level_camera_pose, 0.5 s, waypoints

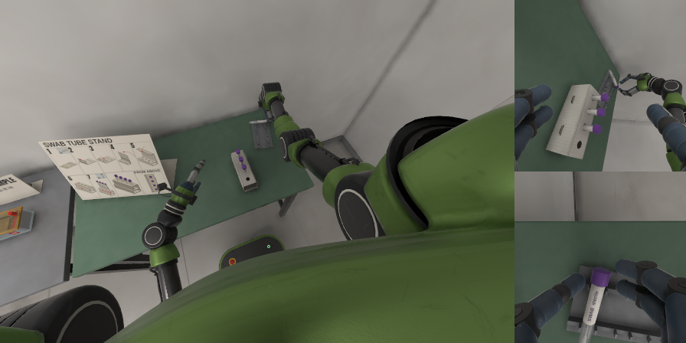R 66 780 740, 16 99 1, 44 -6 -90, 30, tips 0 -24 145, 12 23 146, -12 23 146. L -219 606 292, 17 45 88, 42 -84 35, 93, tips 0 56 146, 12 -55 146, -12 -54 147. Base. Camera 832, 0 89 45, 100 0 0
R517695435516599501544494410030t500500500i500500500m500500500 L445652323517545588542416535093t500500500i500500500m500500500 B500500500

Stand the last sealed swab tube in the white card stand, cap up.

R517700435516599501544494410029t500501500m500501500 Lt500501500
